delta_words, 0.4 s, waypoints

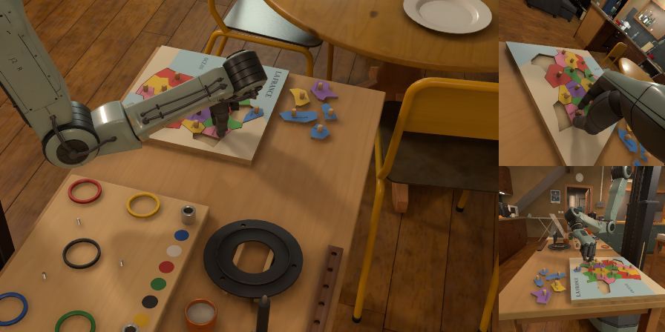R -27 983 1180, 0 100 2, -24 -2 97, 9, tips 19 36 149, 21 74 150, 8 55 78, -14 50 69. Base. Camera 1019, 3 68 73, 100 -4 0

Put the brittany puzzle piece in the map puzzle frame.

R up 8 open 1t500499500i499502499m500498512r500498509 B500500500
